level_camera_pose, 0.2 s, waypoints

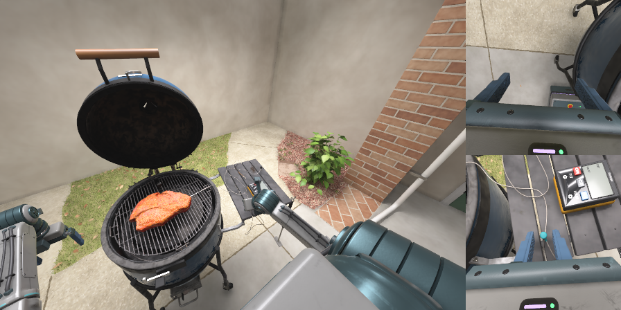R 86 620 468, -16 81 57, 97 1 25, 30. L -650 636 266, 0 100 0, 83 0 56, 110. Camera 656, 0 58 81, 100 0 0
R522655367484581557597501525030 L337659317500600500583500556110

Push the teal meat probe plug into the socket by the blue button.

R521656368484581557597501525030
